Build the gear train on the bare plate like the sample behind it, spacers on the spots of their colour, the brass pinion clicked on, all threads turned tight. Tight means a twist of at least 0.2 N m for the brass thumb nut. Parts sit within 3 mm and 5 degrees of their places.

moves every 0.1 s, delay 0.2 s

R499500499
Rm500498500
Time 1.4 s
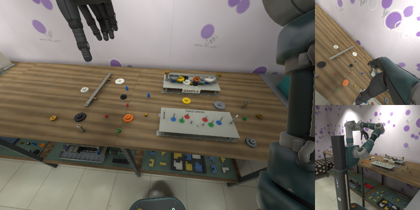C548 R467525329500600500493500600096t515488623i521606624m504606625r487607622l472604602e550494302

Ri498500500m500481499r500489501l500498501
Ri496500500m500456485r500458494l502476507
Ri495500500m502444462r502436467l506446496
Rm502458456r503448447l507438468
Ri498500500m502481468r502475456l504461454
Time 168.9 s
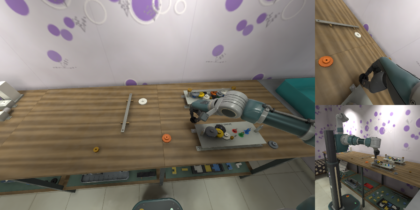C548 R553619341500600500452500588005t515533624i515563626m506545563r490543556l478542551e625557264

R551489481
R551489480e502488453
R551490480e499491456
R551493481e497493462
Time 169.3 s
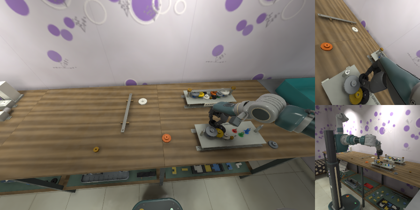C548 R574615333500600500452500588005t515533624i515563626m506545563r490543556l478542551e628550244

R548498482500499500500e496493469
R535512486e497496482
R521524492e499500495
R508528497
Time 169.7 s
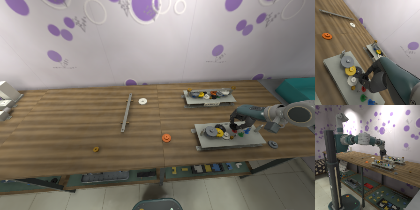C548 R597612325500600500452500588005t515533624i515563626m506545563r490543556l478542551e627546227

R502523499
R499513499
hold
hold
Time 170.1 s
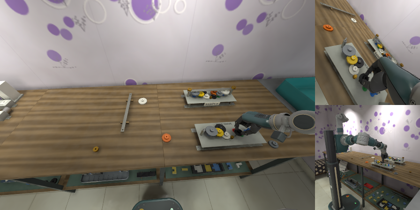C548 R601621324500600500452500587005t515533624i515563626m506545563r490543556l478542551e627546228

hold
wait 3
R499502500
R499505501499500501500
R499507501
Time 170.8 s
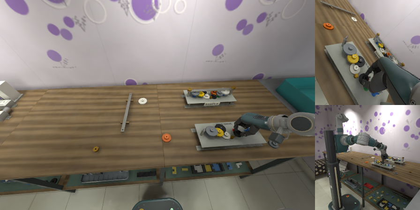C548 R601622324500600500452500587005t515533624i515563625m506545563r490543556l478542551e627546228

R498506500
R498504499
hold
hold
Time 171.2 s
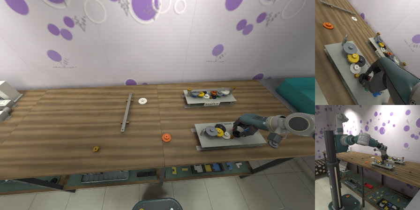C548 R601624324499600499452500587004t515533624i516562625m506545563r490543556l478542551e628547230

hold
hold
hold
R499499500
hold
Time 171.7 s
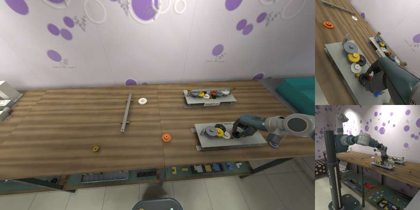C548 R601625324499600499451501587003t515534624i516560625m506545563r490543556l478542551e628547230

hold
R498499501
hold
Ri501491498
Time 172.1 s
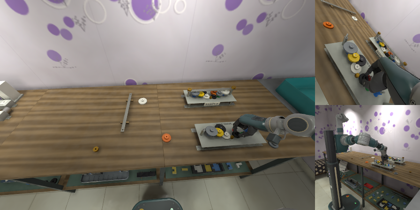C548 R601625324499600499452500587003t515534624i516560625m506545563r490543556l478542551e628547230

Rt501512496i501492498
R499500499
Rt501508498i500499500m500500501r500500501l500500501
Rt500505499i500499500m500500502r500499502l501500502
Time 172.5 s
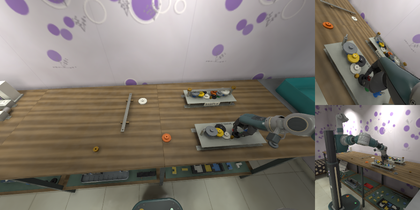C548 R601625325499600499452500587002t515534624i516558624m507545563r490543556l478542551e628547230

R498501500499500500500t500504499m500500503r500499503l501499503
hold
Rt500506498i500497499m500500502
R499502500
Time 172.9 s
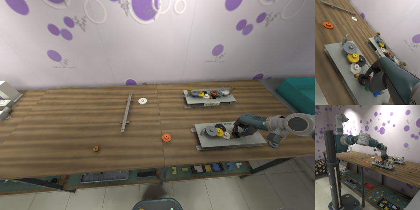C548 R601625325499600499452501588000t515535624i516556624m507545565r490542558l479541553e628547230

Rm500499501r500499501
hold
hold
R498497499
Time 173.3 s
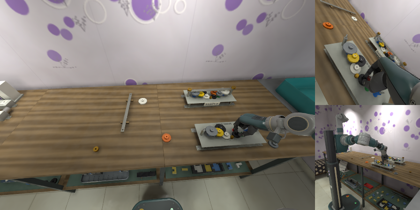C548 R601625325499600499452501588000t515535624i516556624m507544566r490542559l479541554e628547230

R498493499
hold
R499497500t500503500
Rt500503499i500498499m500501500r500501499
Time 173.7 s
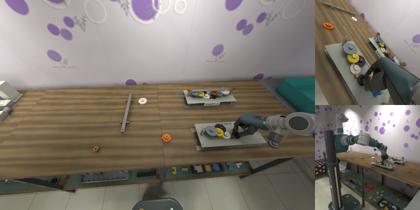C548 R601623324499600498452501588000t515539623i517554623m507544566r490541560l479541554e628547230

Rt500498502i500502502m500500508r500499506l500499506
Rt500499502
Ri500501502r500499506
Rt500503501i500497501
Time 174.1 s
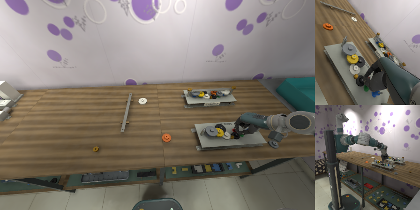C548 R601623325499600498452501588000t515541623i517554624m507544568r490541560l479540555e628547229

R499500498t500504500i500496500
Rt500502499
Rt500507498i501493498m500500499r500500499l501500499
Rt500506498i501495498m500500497r500500497l501500498
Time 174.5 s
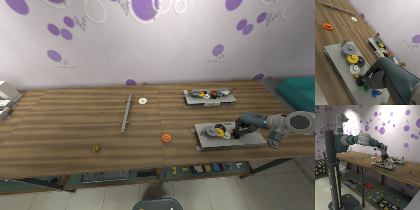C548 R601623324499600498452501587000t515541625i516554626m507544574r490540566l478539560e628547229

R499497499l500500497
R499488499m500500497r500500497
R494479499m500500497r500500497l500500498
R479475500500499500500r500501498
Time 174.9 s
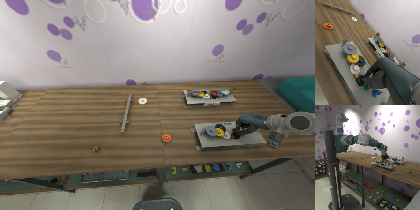C548 R601623324499600498452501587000t515542624i517553626m507544572r490540564l479540558e628546229

R463477500500497500500t501503499i501496499
R449485501500495499500t500496500i500503500m500500501r500500501l500500501
R443494501500494499500t500485500i499513500m500500504r500500502l500500502
R440499502500494500500t500480500i498518500m499500505l500500503
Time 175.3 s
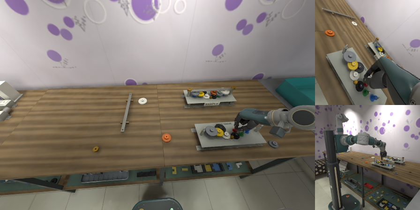C548 R594614324499600498450501587000t515542624i517554626m507544569r490541561l479540556e627546229

R440500501501495500500t500484500i498514500m500500502r500500502l500500502
R439500501501495500500m500500502r500500502
R439500501501495500500i500502500m500500501l500500501
R439500501500495500500r500500502
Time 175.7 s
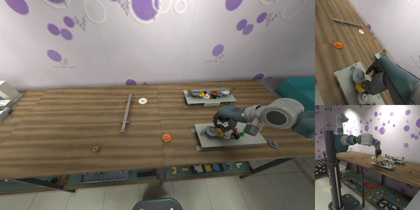C548 R568613325500600499443501582018t515524624i515570626m506544573r490541564l478540559e629549242

R440500501500495500500
R440499501500495500500e487517554
R440500500501495500500e483515555
R440502500501494500500
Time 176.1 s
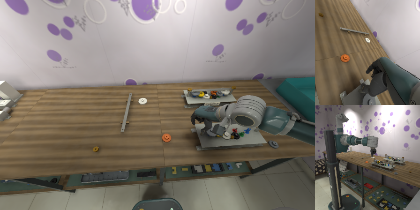C548 R547613326500600499438501578020t515522624i515571626m506544574r490541566l478540559e627555258

R444508500501494500500
R456518500
R471529500
R486538499500500500500
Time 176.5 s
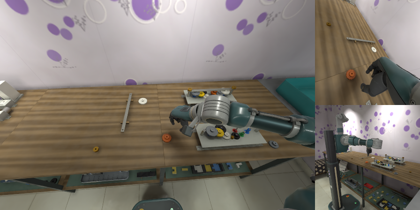C548 R521615326500600500431500572020t515522624i515571626m506544574r490541566l478540559e615564284

R495541499
R499535499
R500524499
R500511499
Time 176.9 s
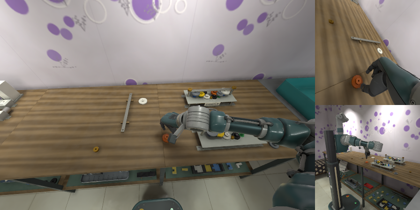C548 R516628326500600500431500572020t515522624i515571626m506544574r490541566l478540559e612571287

hold
hold
hold
hold
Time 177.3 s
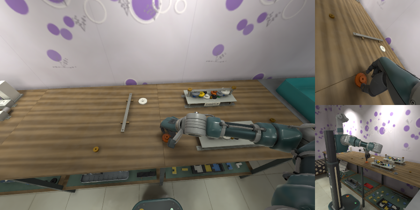C548 R516634326500600500431500572020t515522624i515571626m506544574r490541566l478540559e612574286

hold
R499505500
R499510500
R499513499
R499511499t500503500i500496500e500501500
R498507499t500505500i500494500
Rt500505500i500494500
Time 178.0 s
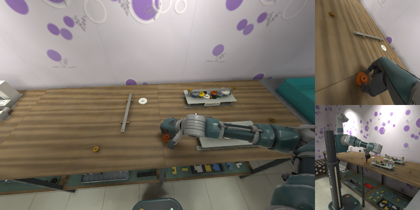C548 R516638327500600500431500572020t515522624i515571626m506544574r490541566l478540559e611575286

R499501499t500505500i500494500
Rt500504500i500498500
Rt500501500i500496499
Rt501505499i501492498m500500499r500500499l501500499
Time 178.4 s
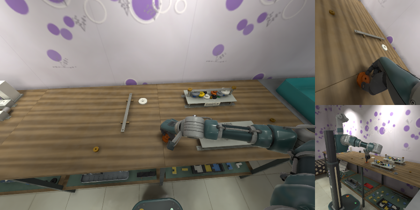C548 R516639327500600500431500572013t515527625i515566626m506544574r490541566l478540559e611575287

Rt501509497i502487496m500500497r500500497l501500497
Rt501511497i502486496
Rm500500497r500500497
Rm500500497r500500497l500500498
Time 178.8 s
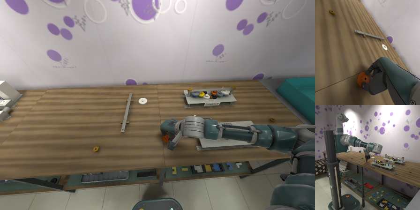C548 R516639327500600500431500572012t515527624i516565626m506544573r490541564l479540558e611575287

Rm500500497l500500498
Rm500500497r500500497l500501498
Rm500500497r500500497l501501498
hold
Rm500500497r499501497l500501498
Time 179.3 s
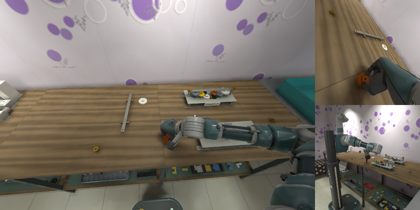C548 R516639327500600500431500572012t515527624i515565626m506544568r491540560l479540554e611575287

hold
Rm500500497l499500498
hold
Rm500501498r500501499l500501499
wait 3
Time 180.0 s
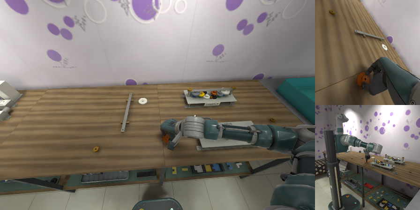C548 R516639327500600500431500572013t515527624i515565626m507545563r490542556l478542551e611575287

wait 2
R499491499
R499480499
R499464499
R499454498
R501446499
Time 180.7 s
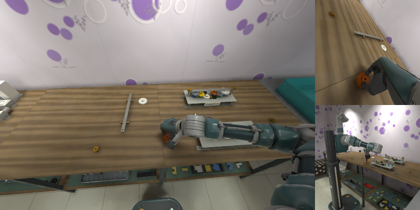C548 R516636326500600500431500572013t515527624i515565626m507545563r490542556l478542551e612574287

R505446499500499500500
R522458500500495500500
R540475501500490500500
R553489502500487500500
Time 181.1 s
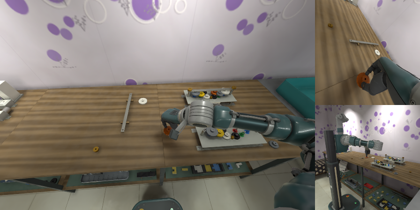C548 R518614326500600500430500572013t515527624i515565626m507545563r490542556l478542551e616563284

R556496502500486500500
R557499502500486500500
R556500503500486500500
R556500503500486500500
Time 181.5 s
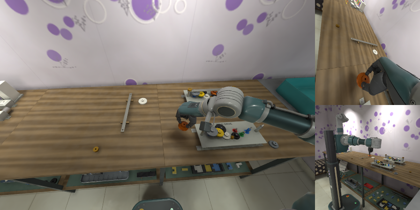C548 R536610328500600500420500560013t515527624i515565626m507545563r490542556l478542551e624558269

R556500502500486500500
R557500502500486500500
R557499502500486499500
R556500502500486499500
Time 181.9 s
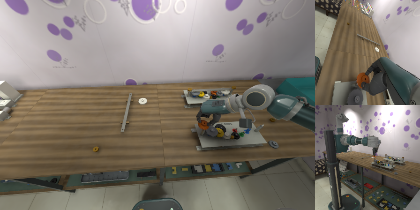C548 R562610329499600500410499543013t515527624i515565626m507545563r490542556l478542551e628553252

R556500502500486500500
R556501502500485500500
R554504502500484499500
R544513502500488499500
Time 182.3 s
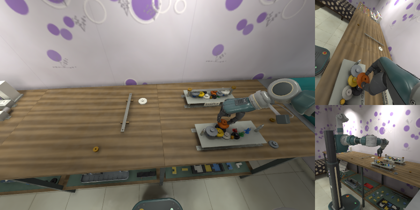C548 R583610330500600500404500527013t515527624i515565626m507545563r490542556l478542551e628552249

R532521501500493499500
R517524500
R506520499
R499512499
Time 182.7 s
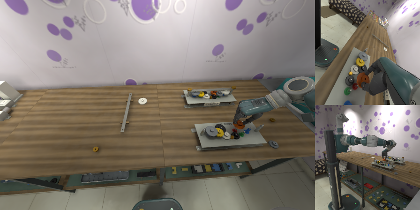C548 R601615331499600500401499511013t515527624i515565626m507545563r490542556l478542551e627553252

R498504499
hold
hold
hold
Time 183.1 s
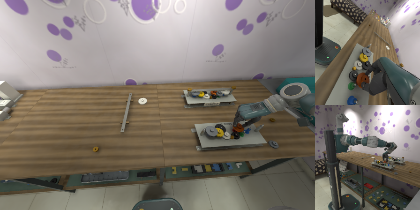C548 R603620331500600500401500510013t515527624i515565626m507545563r490542556l478542551e627554254

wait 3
R499501500499500500500
R500503502498500500500
R500505502
R499505500
hold
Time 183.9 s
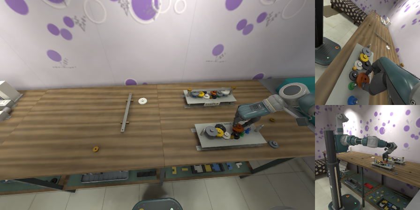C548 R603621332500600498401500510013t515527624i515565626m507545563r490542556l478542551e627555255

hold
hold
hold
hold
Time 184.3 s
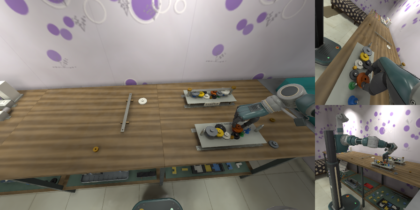C548 R603623332500600498401500510013t515527624i515565626m507545563r490542556l478542551e627555255

hold
R499503499
R499506499
R499507499
R499506499t501509498i501490497r500501500
R499504499t500503499i500497499
R499502499t500499500i500501500r500499500
